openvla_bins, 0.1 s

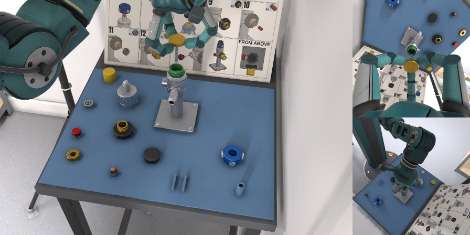R 1 -131 688, 1 68 74, -98 -13 13, 26, tips 0 -22 135, 19 11 136, -18 11 136. Base. Camera 613, -1 -67 -74

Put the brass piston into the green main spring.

128 131 132 128 129 127 21 128 128 128 128 128 128 128 128 128 128 128 128
